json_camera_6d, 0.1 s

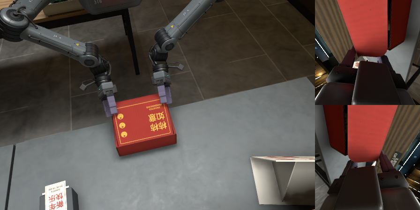R -195 32 1123, 27 96 -9, 41 -19 -89, 64. L 38 -18 1140, 17 98 -9, 32 3 95, 64. Base. Camera 1861, -8 -63 -78
{"right": {"position": [-0.195, 0.032, 1.123], "rotation": [0.874, -0.203, 0.442, 0.407, -0.192, -0.893], "gripper": 0.064}, "left": {"position": [0.038, -0.018, 1.140], "rotation": [-0.933, 0.185, 0.309, 0.319, 0.029, 0.947], "gripper": 0.064}, "base": [0.000, 0.000, 0.000]}

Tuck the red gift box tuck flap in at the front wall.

{"right": {"position": [-0.195, 0.033, 1.128], "rotation": [0.874, -0.196, 0.446, 0.408, -0.205, -0.890], "gripper": 0.064}, "left": {"position": [0.059, -0.029, 1.141], "rotation": [-0.964, 0.156, 0.215, 0.214, -0.020, 0.977], "gripper": 0.088}, "base": [0.000, 0.000, 0.000]}
